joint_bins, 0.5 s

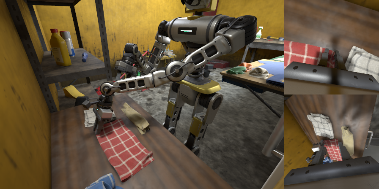R joints 15 13 -18 126 21 -102 -62, 434 -127 973, 48 24 -84, -87 3 -49, 44. L joints 56 -17 -38 25 6 -61 -142, 622 -7 837, 41 3 -91, 3 -100 -2, 20. Torso joints 484. Base. Camera 685 517 1269, -46 -76 -46, -85 52 -2

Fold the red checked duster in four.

128 128 128 128 128 128 128 102 132 125 129 120 129 132 128 17 128 128 128 128
